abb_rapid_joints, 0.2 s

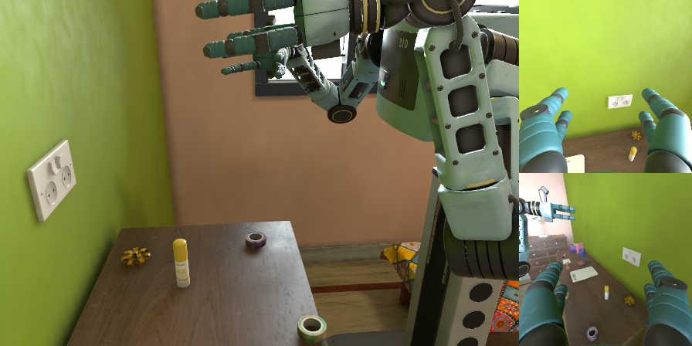R joints 3 39 3 143 -96 49 -109, 416 -83 381, 50 87 -7, 87 -50 0, 112, tips 19 -66 131, 19 66 131, -19 66 131, -19 -66 131. L joints 17 40 36 137 61 -80 97, 470 352 482, 97 -20 -14, -20 -98 1, 99, tips 19 57 132, 19 -58 132, -19 -58 132, -19 58 132. Torso joints 726. Camera 470 828 504, -7 -92 -39, -100 8 -1
T_ROB_R: MoveAbsJ [3.3,39.4,2.6,143.2,-96.3,49.3,-109.0], vmax, fine, tool0;
T_ROB_R: g_MoveTo 111.7;
T_ROB_R: Set_thumb [18.6,-65.8,131.2];
T_ROB_R: Set_index [18.6,65.7,131.2];
T_ROB_R: Set_middle [-18.6,65.7,131.2];
T_ROB_R: Set_ring [-18.6,-65.7,131.2];
T_ROB_L: MoveAbsJ [16.6,39.6,36.3,137.5,61.3,-79.8,96.7], vmax, fine, tool0;
T_ROB_L: g_MoveTo 99.1;
T_ROB_L: Set_thumb [18.6,57.1,131.5];
T_ROB_L: Set_index [18.6,-58.2,131.6];
T_ROB_L: Set_middle [-18.6,-58.2,131.6];
T_ROB_L: Set_ring [-18.6,58.2,131.6];
Set_torso [725.6];

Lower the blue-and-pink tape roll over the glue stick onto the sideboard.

T_ROB_R: MoveAbsJ [3.7,39.4,2.3,143.2,-96.6,49.2,-108.7], vmax, fine, tool0;
T_ROB_L: MoveAbsJ [14.0,38.8,30.8,140.5,57.8,-79.4,98.3], vmax, fine, tool0;
T_ROB_L: g_MoveTo 82.7;
T_ROB_L: Set_thumb [18.6,46.1,131.5];
T_ROB_L: Set_index [18.6,-47.2,131.6];
T_ROB_L: Set_middle [-18.6,-47.2,131.6];
T_ROB_L: Set_ring [-18.6,47.2,131.6];
